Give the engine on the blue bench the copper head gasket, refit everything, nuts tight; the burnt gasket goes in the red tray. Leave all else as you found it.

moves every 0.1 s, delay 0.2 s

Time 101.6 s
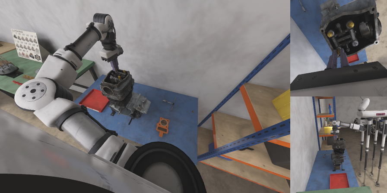C550 R456590375500600500469500405011e435553291 E521550

R501499500501442499500
R501499500501443499500e502489497
R501499500500443499500
R501499500500442500500e504488497
R501499500500442500500
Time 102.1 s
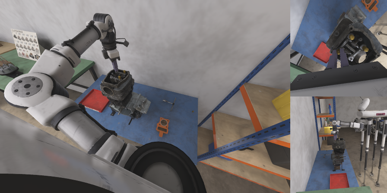C550 R455590375500600500569500428011e435548289 E521550

R501499500501442499500e504487497
R501499500501442499500e501493498
R501499500501442500500
R501499500500443500500
R501499500501443499500e498506501
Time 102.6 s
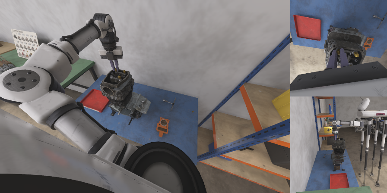C550 R456590375500600500596500527011e437544288 E521550

R501499500501442499500
R501499500501442499500
R501499500501443499500e500500500
R501499500501445499500
R500499500500450499500
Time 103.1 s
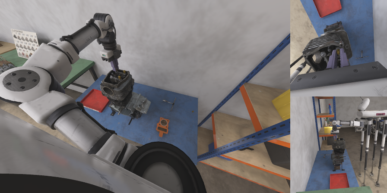C550 R456590375500600500522500597011e437544288 E521550

R500499500500468500500
hold
hold
hold
R500494500e499502501
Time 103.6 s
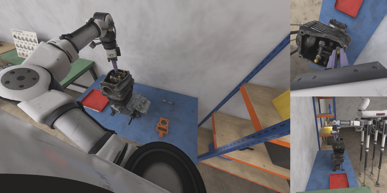C550 R456589375500600500474500597011e437543288 E521550

R501487500e499505503
R505478499500501500500
R513474497500503500500
R533481492500507500500e503502506
R552492487500512500500
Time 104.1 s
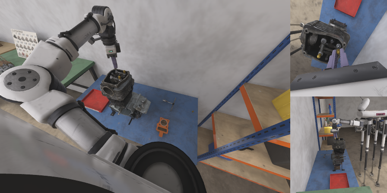C550 R458581375500600501476499597011e438542289 E521550

R561499486499514500500
R562500485499514500500e510497512
R563501485499515500500e512495513
R563501485500515499500e515495516
R563500485500514499500e517496519
